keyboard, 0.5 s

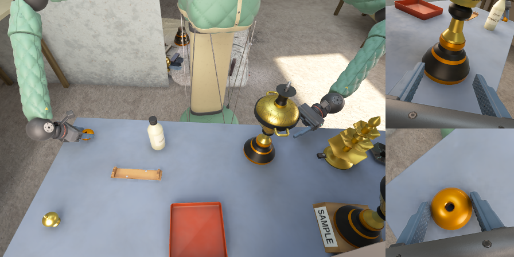R -493 775 593, 33 79 52, 84 0 -54, 60. L 407 697 557, -86 31 -40, -42 0 91, 73. Base. Camera 792, 0 78 62, 100 0 0

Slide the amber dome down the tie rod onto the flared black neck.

R> d10 r31 s1 x10
